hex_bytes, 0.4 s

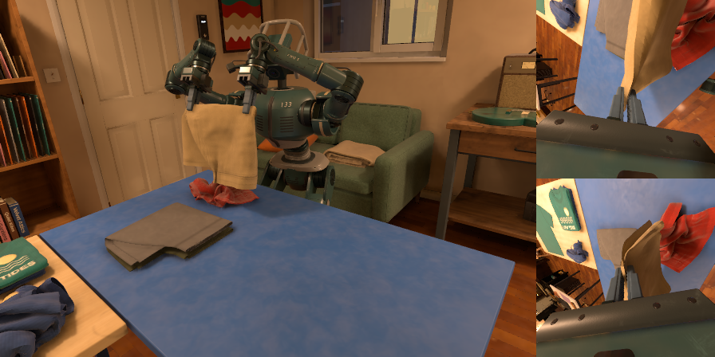R -269 192 1149, -24 87 -44, 42 50 76, 8. L -75 193 1044, -24 86 -44, 42 50 76, 8. Base. Camera 1311, -2 37 93, 100 6 0

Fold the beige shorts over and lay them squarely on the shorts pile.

800800800800800800EF4800800800800800800F6A6824A3805
